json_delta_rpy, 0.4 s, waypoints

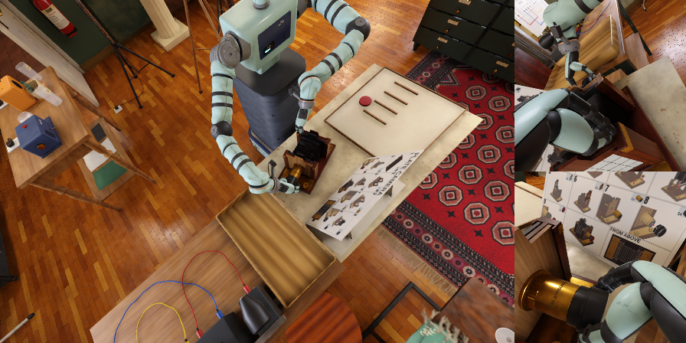R 565 -366 105, -33 49 -80, 94 23 -25, 44, tips 8 8 104, 20 64 105, 7 65 105. L 442 -182 173, 0 0 -100, -50 86 0, 0, tips 13 -38 102, 20 -39 104, 5 -39 104. Base. Camera 867 -569 1037, -43 13 -89, 64 75 -20

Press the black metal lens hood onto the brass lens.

{"right": {"position": {"x": -3.2, "y": 11.8, "z": 0.0}, "rotation": {"roll": 0.1, "pitch": 0.0, "yaw": 0.3}, "grip": 0.37, "thumb": {"thumb_x": 7.7, "thumb_y": 43.7, "thumb_z": -14.5}, "index": {"index_x": -2.4, "index_y": -23.0, "index_z": -6.8}, "middle": {"middle_x": -1.8, "middle_y": -23.3, "middle_z": -8.3}}, "left": {"position": {"x": -0.8, "y": 2.1, "z": -7.1}, "rotation": {"roll": 0.1, "pitch": -0.3, "yaw": 0.0}, "thumb": {"thumb_x": 6.2, "thumb_y": -33.5, "thumb_z": -22.8}, "index": {"index_x": -6.3, "index_y": 17.2, "index_z": -9.5}, "middle": {"middle_x": -2.2, "middle_y": 16.2, "middle_z": -11.6}}, "base": {"forward": -0.1, "left": -0.5, "turn_left": 0.0}}
